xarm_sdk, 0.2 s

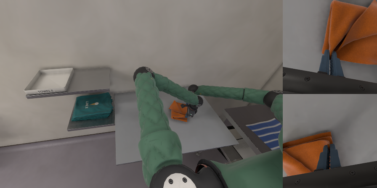R 850 -220 47, 11 -6 -99, -39 -92 1, 4. L 695 -147 67, 12 9 -99, 92 -39 7, 5. Base. Camera 31 334 966, 73 -9 -67, -10 -99 2
right.set_servo_cartesian([849.6, -219.6, 46.5, 179.4, -6.9, -23.1])
right.set_gripper_position(29)
left.set_servo_cartesian([694.6, -146.7, 66.5, 175.7, -7.2, 67.6])
left.set_gripper_position(36)
base.move(0.0, 0.0, 0.0)

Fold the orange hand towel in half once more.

right.set_servo_cartesian([850.7, -219.8, 47.9, 180.0, -6.9, -23.2])
right.set_gripper_position(45)
left.set_servo_cartesian([694.6, -146.8, 66.4, 175.7, -7.2, 67.6])
left.set_gripper_position(0)
